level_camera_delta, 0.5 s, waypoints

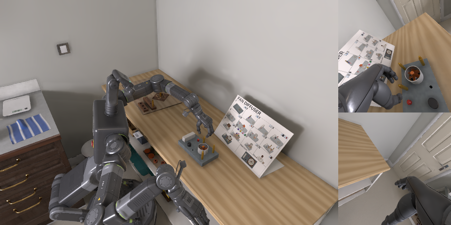R 81 851 477, 0 100 0, 87 0 -49, 96, tips 15 -12 123, 21 106 124, 4 106 125, -13 107 122, -28 104 102. L 200 918 1037, 0 100 0, -85 0 53, 36, tips 15 -21 124, 24 -73 125, 6 -72 125, -10 -41 64, -22 -39 58. Base. Camera 1033, -1 59 81, 100 1 0

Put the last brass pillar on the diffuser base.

R499500500t500500500 L375485657500518500501t500500500i500500500m500500500r500500502l501501502 B500500500
